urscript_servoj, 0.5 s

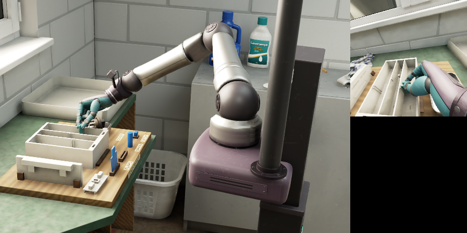R joints 65 74 52 81 13 32 -37, 618 -142 110, 4 73 -68, 100 -7 -2, 0, tips 15 40 124, 17 54 126, 7 45 63, -10 43 56, -22 42 51. Torso joints 741. Base. Camera -169 1258 819, 28 -88 -39, -95 -32 4
servoj([1.1422, 1.2949, 0.9091, 1.4099, 0.2321, 0.5560, -0.6509])
rq_move(255)
set_thumb([0.015, 0.040, 0.124])
set_index([0.017, 0.054, 0.126])
set_middle([0.007, 0.045, 0.063])
set_ring([-0.010, 0.043, 0.056])
set_little([-0.022, 0.042, 0.051])
set_torso([0.741])
set_base([0.000, 0.000, 0.0000])

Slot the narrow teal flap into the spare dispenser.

servoj([1.1502, 1.2605, 0.9158, 1.4342, 0.2395, 0.5568, -0.6345])
rq_move(254)
set_thumb([0.015, 0.037, 0.124])
set_index([0.016, 0.057, 0.126])
